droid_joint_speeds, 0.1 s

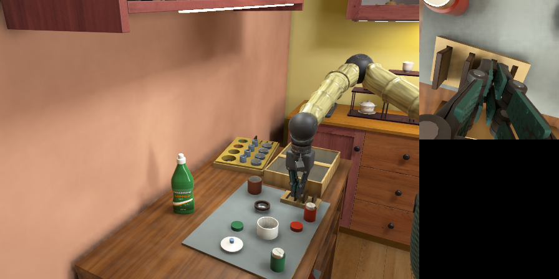R joints 109 38 73 129 99 77 -4, 535 -45 808, -1 0 -100, 100 3 -1, 5. Torso joints 463. Camera 224 939 1408, 52 -77 -38, -83 -55 -2

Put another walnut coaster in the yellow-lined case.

[0.06, 0.00, 0.04, -0.01, 0.08, 0.03, -0.02, 1.00, 0.002]
